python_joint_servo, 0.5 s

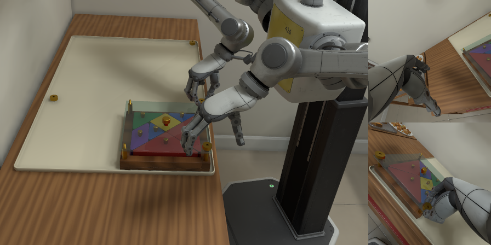R joints 111 27 -88 131 -113 86 -54, 378 37 95, 0 1 -100, 99 10 0, 17, tips 16 33 133, 26 67 135, 6 67 134, -11 44 63. L joints 50 121 -44 141 84 -50 53, 472 424 234, 0 0 -100, -100 0 0, 104, tips 9 10 133, 25 -112 135, 6 -113 135, -11 -113 131. Torso joints 627. Base. Camera 749 1144 810, -23 -79 -57, -97 24 6
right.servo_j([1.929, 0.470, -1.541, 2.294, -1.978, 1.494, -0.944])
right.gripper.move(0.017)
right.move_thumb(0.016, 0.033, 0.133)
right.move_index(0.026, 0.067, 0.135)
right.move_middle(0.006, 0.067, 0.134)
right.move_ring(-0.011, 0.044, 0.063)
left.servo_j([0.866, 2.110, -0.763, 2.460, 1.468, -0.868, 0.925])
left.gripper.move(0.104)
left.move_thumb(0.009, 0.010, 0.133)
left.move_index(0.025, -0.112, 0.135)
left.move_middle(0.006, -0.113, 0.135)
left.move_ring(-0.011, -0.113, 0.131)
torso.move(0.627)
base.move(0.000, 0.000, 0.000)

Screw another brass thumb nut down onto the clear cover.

right.servo_j([2.001, 0.265, -1.648, 1.920, -1.433, 1.702, -0.200])
right.gripper.move(0.002)
right.move_thumb(0.016, 0.049, 0.128)
right.move_index(0.024, 0.058, 0.132)
right.move_middle(0.006, 0.062, 0.132)
right.move_ring(-0.011, 0.047, 0.060)
left.servo_j([0.867, 2.106, -0.758, 2.460, 1.470, -0.875, 0.927])
torso.move(0.626)
